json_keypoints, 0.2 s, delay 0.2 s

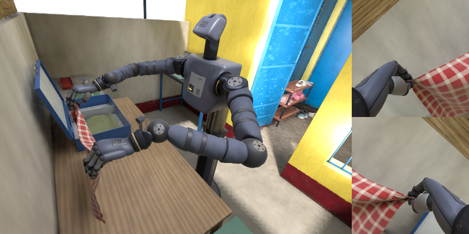R 713 -160 391, 57 9 -82, 81 13 57, 0, tips 13 50 120, 20 54 126, 4 54 126, -12 47 122, -28 49 110. L 705 269 391, 57 -7 -82, -81 10 -58, 0, tips 14 -47 122, 17 -56 126, 4 -52 124, -13 -49 121, -28 -52 109. Base. Camera 714 687 806, -49 -70 -52, -84 53 7
{"right": {"points": [644.6, -171.1, 489.5, 704.6, -161.8, 385.5, 720.8, -159.2, 397.0], "thumb": [12.5, 50.0, 119.6], "index": [20.4, 54.1, 125.9], "middle": [3.7, 54.4, 125.7], "ring": [-12.5, 47.0, 121.6], "little": [-27.6, 49.0, 109.5]}, "left": {"points": [636.8, 277.4, 489.3, 697.2, 269.8, 385.4, 713.4, 267.8, 396.9], "thumb": [13.9, -47.3, 121.6], "index": [17.4, -56.1, 125.8], "middle": [3.5, -52.4, 123.8], "ring": [-12.9, -49.2, 121.3], "little": [-27.9, -51.5, 109.3]}, "base": [0.0, 0.0, 0.000]}

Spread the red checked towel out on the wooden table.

{"right": {"points": [651.6, -175.8, 447.4, 711.6, -166.5, 343.4, 727.8, -164.0, 354.9], "thumb": [18.8, 68.8, 109.2], "index": [19.6, 35.2, 117.6], "middle": [4.7, 44.2, 120.7], "ring": [-12.5, 46.9, 121.6], "little": [-27.5, 49.0, 109.5]}, "left": {"points": [643.3, 283.0, 446.6, 703.8, 275.4, 342.8, 720.0, 273.4, 354.3], "thumb": [19.0, -69.5, 109.4], "index": [19.4, -37.5, 118.2], "middle": [4.5, -46.2, 121.0]}}
